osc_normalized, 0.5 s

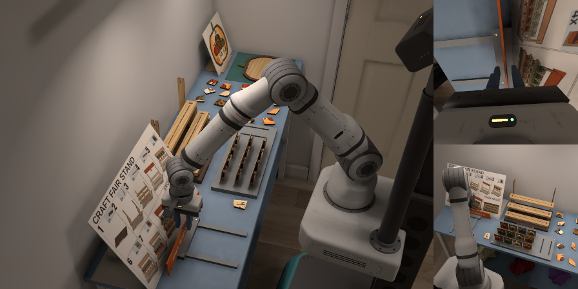R 493 319 846, 1 -1 -100, 99 13 1, 25. Camera 1 1181 2010, 31 -69 -65, -92 -40 -1

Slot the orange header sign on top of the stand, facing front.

[0.002, -0.004, -0.053, 0.000, 0.000, 0.000, 1.00]
